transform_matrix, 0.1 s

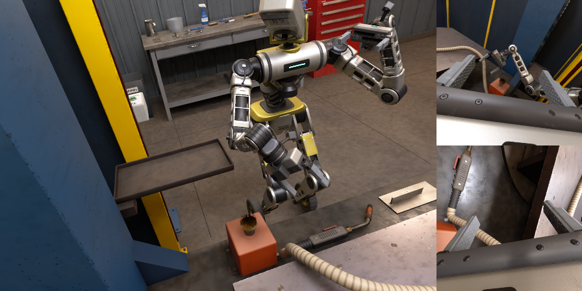R 598 -238 353, 42 51 -75, 61 45 65, 110. L 344 91 642, 48 -88 -7, -87 -48 12, 110. Camera 1108 -574 917, -82 16 -55, 27 95 -14
right matrix: -0.667 0.614 0.422 0.598 0.735 0.447 0.509 -0.238 0.124 0.650 -0.750 0.353; gripper: 0.110
left matrix: 0.137 -0.869 0.476 0.344 -0.002 -0.480 -0.877 0.091 0.991 0.119 -0.068 0.642; gripper: 0.110

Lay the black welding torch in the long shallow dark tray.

right matrix: -0.513 0.786 0.343 0.594 0.792 0.280 0.543 -0.218 0.331 0.551 -0.766 0.304
left matrix: 0.140 -0.869 0.475 0.345 -0.004 -0.480 -0.877 0.089 0.990 0.121 -0.070 0.641
